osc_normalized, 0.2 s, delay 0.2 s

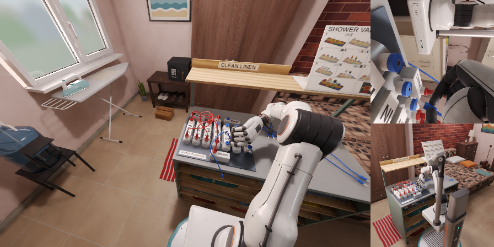R 540 36 973, 8 81 -59, -99 15 8, 0, tips 25 52 154, 27 78 157, 9 64 88, -14 61 79, -31 59 72. Base. Head 14 43. Camera 23 175 1541, 71 17 -69, 23 -97 0

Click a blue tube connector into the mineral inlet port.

[-0.001, 0.005, 0.001, 0.000, 0.000, 0.000, 1.00, -0.001, -0.035, 0.024, -0.006, 0.028, 0.025, 0.000, 0.000, 0.000, 0.003, 0.006, -0.004, 0.000, 0.000, 0.000, 0.000, 0.000, 0.000, 0.000, 0.000]
